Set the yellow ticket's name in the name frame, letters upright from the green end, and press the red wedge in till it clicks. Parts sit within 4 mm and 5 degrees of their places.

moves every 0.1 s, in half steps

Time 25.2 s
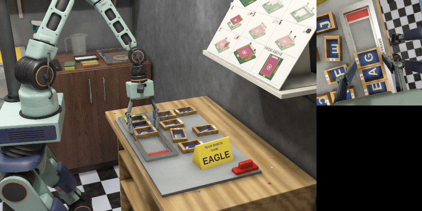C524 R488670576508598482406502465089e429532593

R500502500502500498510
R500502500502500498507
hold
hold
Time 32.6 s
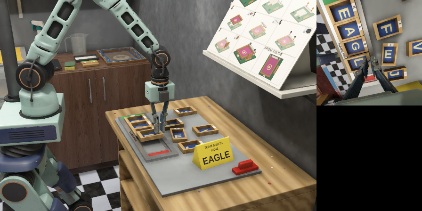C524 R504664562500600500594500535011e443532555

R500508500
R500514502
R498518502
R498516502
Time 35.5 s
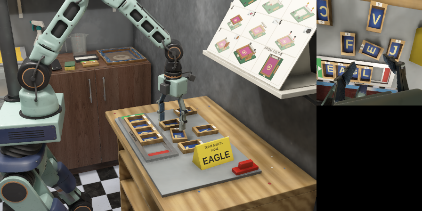C524 R517660566499600500561501421097e448536566

R532506508500588498500
R525512505500568498500
R517520503500548498500
R509520502500524498500
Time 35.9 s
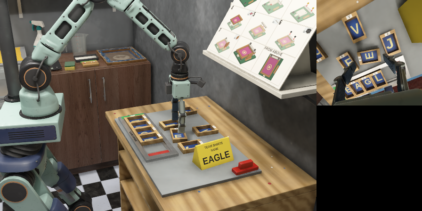C524 R522662567500600500513500401097e452540572

R502514502500508500500
R498506500
hold
R500500500
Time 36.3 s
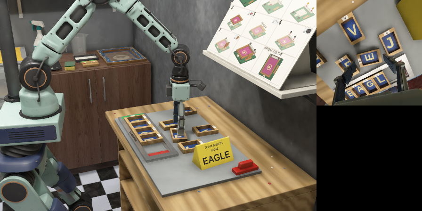C524 R522664568500600500510500400097e453541572

hold
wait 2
R500508500
R500514500
R500520498
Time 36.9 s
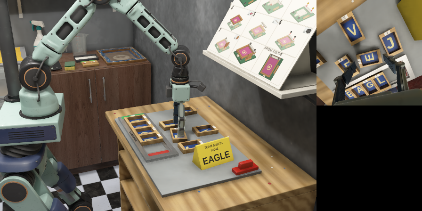C524 R523666568500600500510500400097e454541572

R500520498
R500520500
R500518500
R500512500
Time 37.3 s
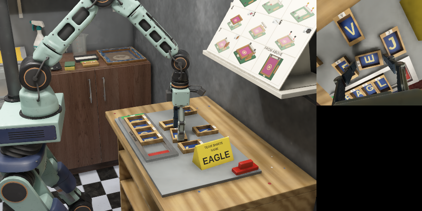C524 R523669568500600501510500400097e456543572

R500506500502500500487
R500502500
hold
hold
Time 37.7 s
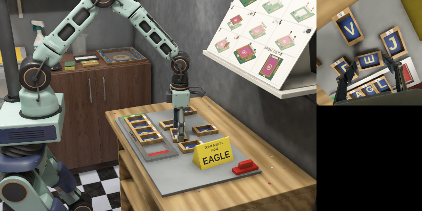C524 R523671567500600501510501400089e457543572

hold
hold
R500502500500500500495
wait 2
R500486500
R500468500
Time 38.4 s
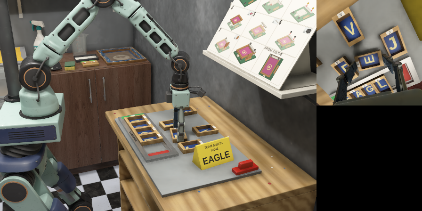C524 R523670567500600501510501400089e456543572

R500452498
R497448496498506500500
R489464488498522500500
R477482478500540500500
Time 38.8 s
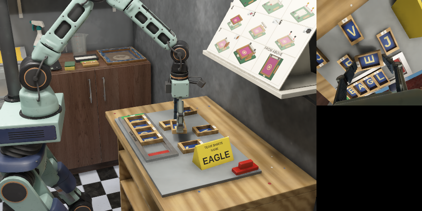C524 R521660566501600501503501400089e451538572

R462494463502562500500
R452498452500578500500
R445500450500586502500
R445500448500590502500
